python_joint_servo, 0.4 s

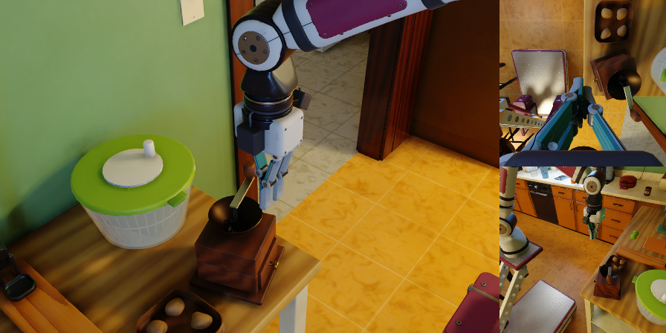R joints 51 22 -22 100 10 60 -77, 401 -459 1142, 1 1 -100, 0 -100 -1, 0. Torso joints 484. Camera 848 -91 1653, -58 -52 -62, -65 76 -3
arm.servo_j([0.895, 0.390, -0.381, 1.744, 0.176, 1.044, -1.343])
arm.gripper.move(0.000)
torso.move(0.484)

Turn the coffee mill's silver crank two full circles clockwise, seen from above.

arm.servo_j([1.075, 0.578, -0.372, 1.514, 0.235, 1.091, -1.503])
